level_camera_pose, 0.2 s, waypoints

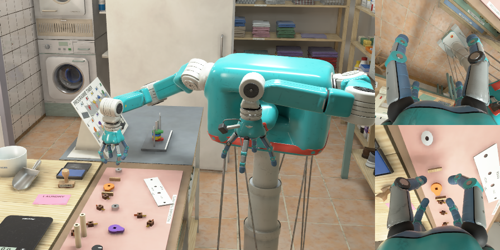R -285 786 1695, 0 100 0, 49 1 -87, 57, tips 0 -36 123, 35 0 123, 0 35 123, -35 0 123. L 177 572 1237, 0 100 0, -94 0 35, 126, tips 0 73 123, 73 0 123, 0 -73 123, -73 0 123. Base. Camera 902, 0 35 93, 100 0 0
R429697674500600500549501413057t500500500i500500500m500500500r500500500 L544643559500600500406500535126t500500500i500500500m500500500r500500500 B500500500

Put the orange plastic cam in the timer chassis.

R425708661500600500563500422057r501500500
